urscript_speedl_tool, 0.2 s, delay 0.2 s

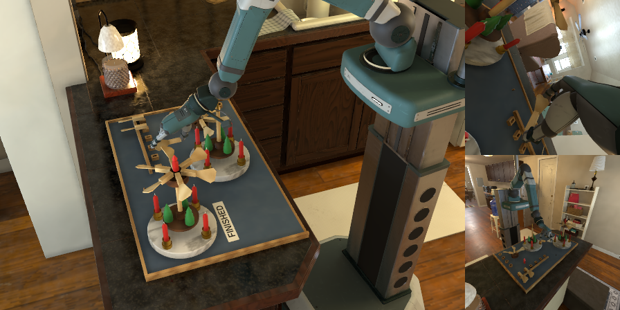R -196 951 1188, -36 89 27, -82 -16 -55, 55, tips 15 -1 125, 15 94 126, 6 45 63. Base. Camera 2008, -1 65 76, 100 1 0

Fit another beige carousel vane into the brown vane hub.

speedl(in_tool([-0.113, -0.017, 0.015, 0.06, 0.28, 0.63]), a=5)
rq_move(150)
set_thumb([0.000, 0.000, 0.000])
set_index([0.000, 0.000, 0.000])
set_middle([0.000, 0.000, 0.000])
set_base([0.000, 0.000, 0.00])
